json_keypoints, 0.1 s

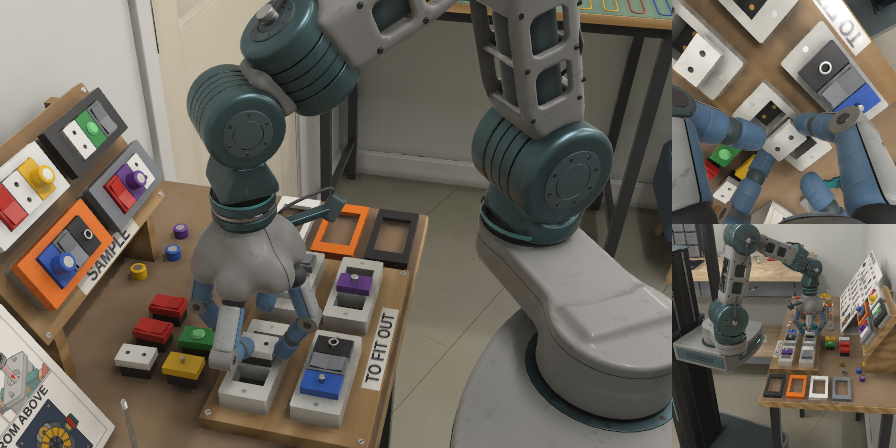R 383 159 917, -1 -1 -100, -30 96 0, 48, tips 0 -33 129, 28 0 159, 0 34 127, -27 0 159. Base. Camera 37 584 1453, 41 -70 -58, -86 -51 0
{"arm": {"points": [383.8, 160.1, 1036.7, 393.2, 127.2, 916.8, 373.2, 191.7, 916.6], "thumb": [0.0, -32.9, 128.5], "index": [27.7, 0.0, 159.0], "middle": [0.0, 33.7, 127.5], "ring": [-26.8, 0.0, 158.9]}, "base": [0.0, 0.0, 0.000]}

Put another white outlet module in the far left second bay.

{"arm": {"points": [383.8, 160.1, 1029.6, 393.3, 127.1, 909.7, 373.2, 191.8, 909.5], "thumb": [0.0, -33.0, 128.6], "index": [21.8, 0.0, 156.9], "middle": [0.0, 33.1, 127.7], "ring": [-20.5, 0.0, 156.9]}, "base": [-0.1, 0.0, 0.000]}
